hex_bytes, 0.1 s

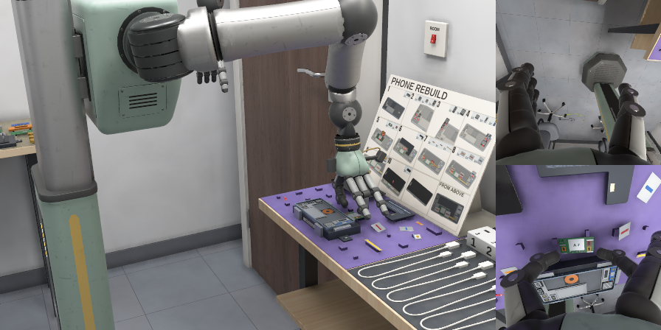R 224 608 1349, 6 99 -14, 38 -16 -91, 53, tips 0 -36 133, 23 103 129, 0 34 134, -23 103 129. L -112 377 1776, 0 100 0, 40 0 -92, 126, tips 0 76 145, 23 -74 147, 0 -74 147, -23 -74 147. Base. Camera 632, -2 34 94, 100 4 0

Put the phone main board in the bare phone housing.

7FD7FD837800800800937800800800800800800800800800800800800800800800800800800000800800800800800800800800800800800800800800800
